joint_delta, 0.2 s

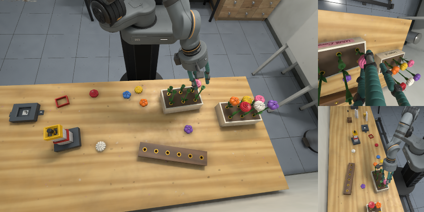R joints 56 -104 23 113 25 26 150, 403 244 147, 12 43 -90, -72 66 22, 48. Torso joints 711. Base. Camera 764 -32 730, -40 12 -91, 10 99 9

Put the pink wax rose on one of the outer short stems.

R503495504503509492495496
